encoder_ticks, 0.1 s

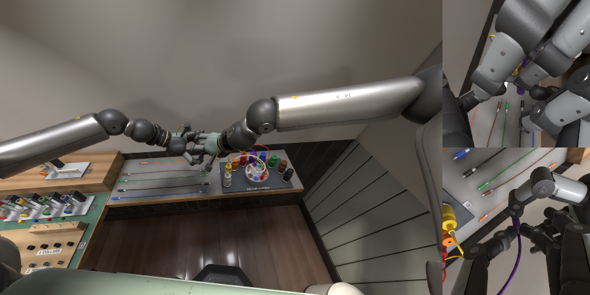R joints 108 21 -107 117 -44 -19 103, 524 99 1080, 42 51 -75, 5 81 58, 0, tips 0 -7 144, 23 48 152, 0 11 148, -23 50 150. L joints 76 64 -81 115 -42 14 155, 532 116 1057, 21 -75 -62, -97 -23 -5, 29, tips 0 26 129, 23 -101 131, 0 -21 131, -23 -100 131. Torso joints 786. Base. Camera 135 8 1513, 69 6 -72, 8 -100 0
3275,2290,835,3381,1553,1834,3224,0,0,-7,144,23,48,152,0,11,148,-23,50,150,2915,2778,1129,3358,1567,2206,3812,29,0,26,129,23,-101,131,0,-21,131,-23,-100,131,786,0,0,2048

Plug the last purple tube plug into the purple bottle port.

3276,2291,835,3381,1553,1834,3225,0,0,13,133,23,48,152,0,-24,126,-23,50,150,2915,2778,1129,3358,1568,2206,3812,26,0,24,129,23,-103,129,0,-20,130,-23,-103,129,786,0,0,2048
